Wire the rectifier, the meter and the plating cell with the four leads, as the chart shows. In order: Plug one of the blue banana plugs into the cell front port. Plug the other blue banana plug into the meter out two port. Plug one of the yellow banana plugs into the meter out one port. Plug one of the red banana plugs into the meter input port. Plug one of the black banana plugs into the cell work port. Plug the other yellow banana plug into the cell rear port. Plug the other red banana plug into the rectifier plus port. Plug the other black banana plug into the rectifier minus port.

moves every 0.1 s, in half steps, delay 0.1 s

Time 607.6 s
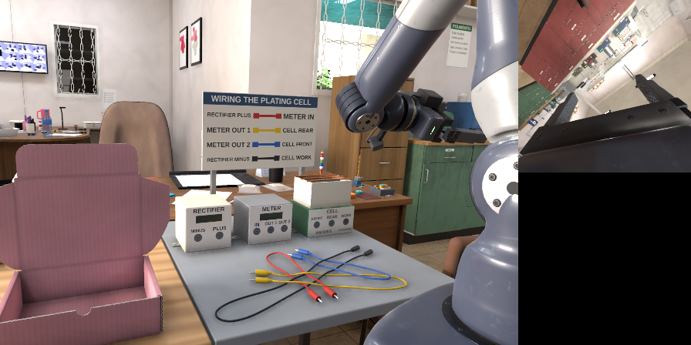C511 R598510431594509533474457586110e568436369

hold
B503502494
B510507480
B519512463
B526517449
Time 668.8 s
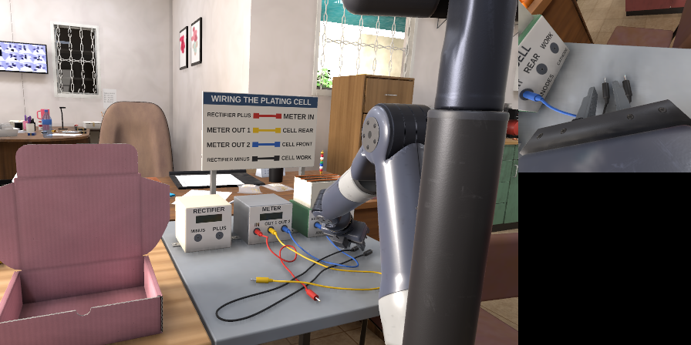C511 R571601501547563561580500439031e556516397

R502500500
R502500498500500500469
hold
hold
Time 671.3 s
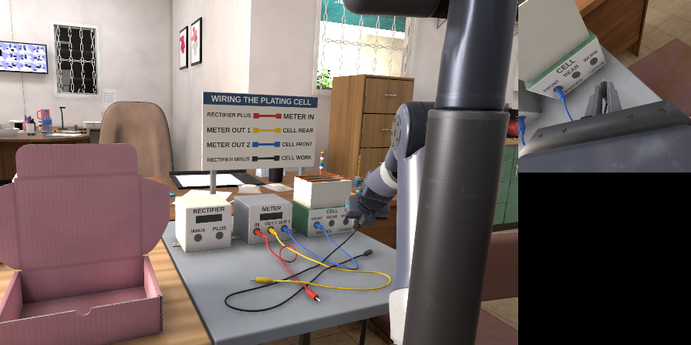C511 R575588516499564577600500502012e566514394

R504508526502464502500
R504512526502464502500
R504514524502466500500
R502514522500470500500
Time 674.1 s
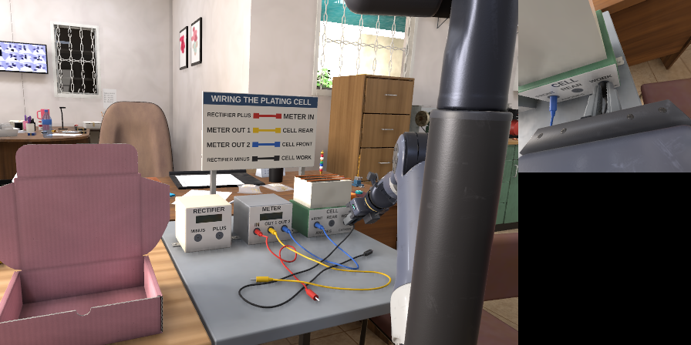C511 R573592534468564569591500542012e575528415

R497498508
R498498502
R500498498
R502498496
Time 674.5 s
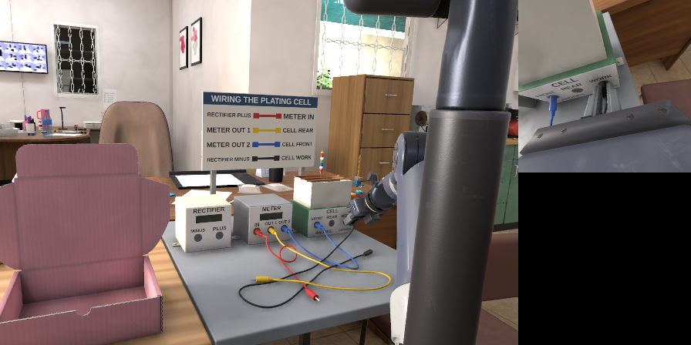C511 R573592534468563570591499542012e575527415

hold
hold
R500496496500500500510
hold
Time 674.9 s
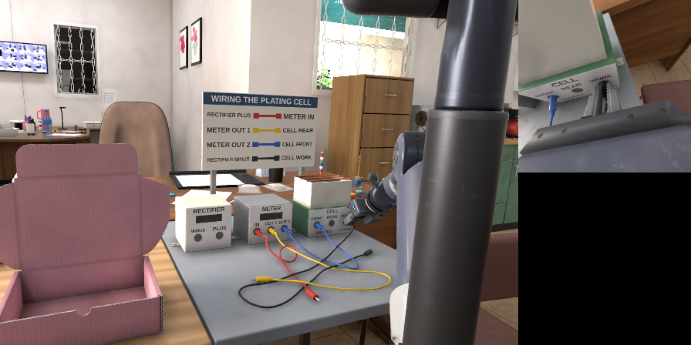C511 R573592534468563571591499542013e575527415

hold
hold
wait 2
R502492494500500500509
R503484490
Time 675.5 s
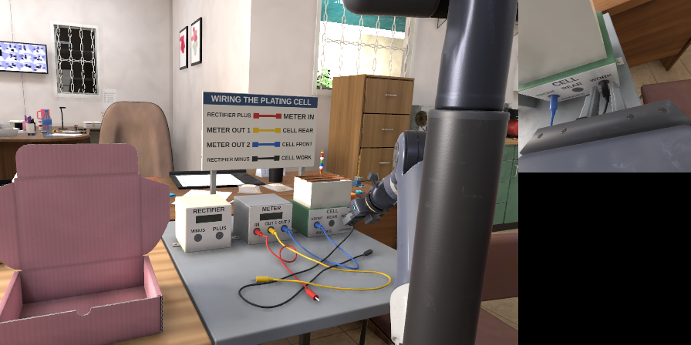C511 R573592533468563571591499542022e575527414

R505470482500498500500
R500462470500494500500
R487462457500486500500
R472470446498478500500
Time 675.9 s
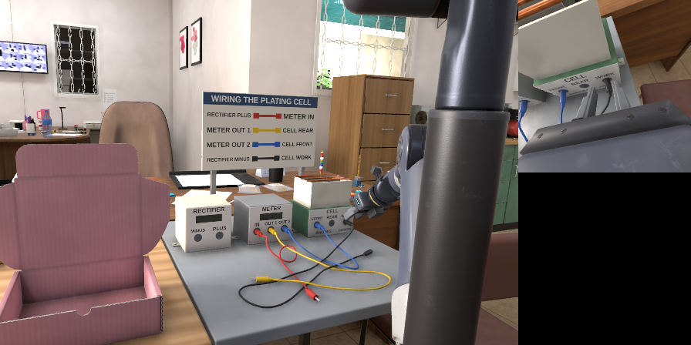C511 R573586528465563570589499545031e575524410

R453482433498470500500
R439492424500466500500
R430500417500466500500
R428502415498466500500
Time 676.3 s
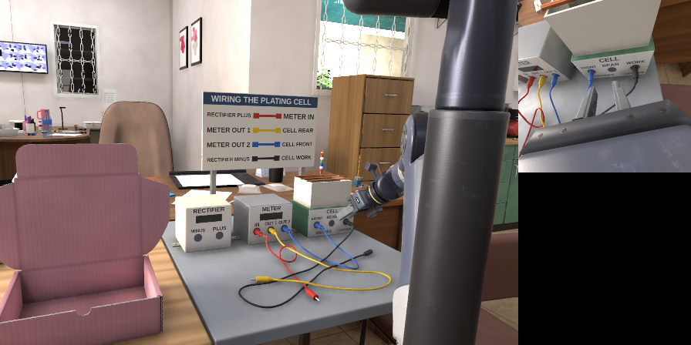C511 R562583513451563560577499563031e573519402

R426502415498466500500
R426502415498466500500
R426502415498466498500
R426502415498464498500
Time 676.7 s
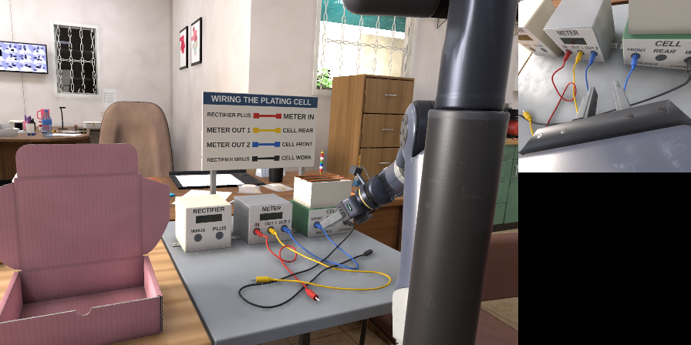C511 R547584495439564546559499580031e569514393

R426502415498464500500
R426502415498466500500
R426504413498466498500
R430504415500466498500
